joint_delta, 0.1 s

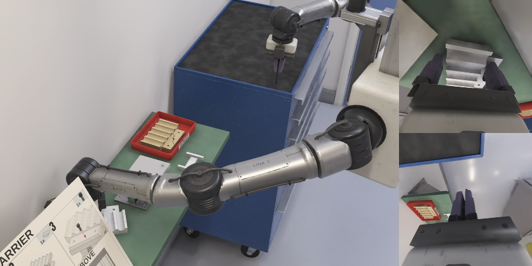R joints 95 48 -87 122 -83 94 -32, 430 -190 214, -1 1 -100, -96 -27 0, 4. L joints 70 49 -72 40 80 -82 35, 606 583 25, 0 0 -100, 71 -70 0, 87. Torso joints 358. Base. Camera -226 1374 1205, 41 -68 -61, -84 -54 3

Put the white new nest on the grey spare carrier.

R500500500500500500500496 L500500500500500500500471 B500500500
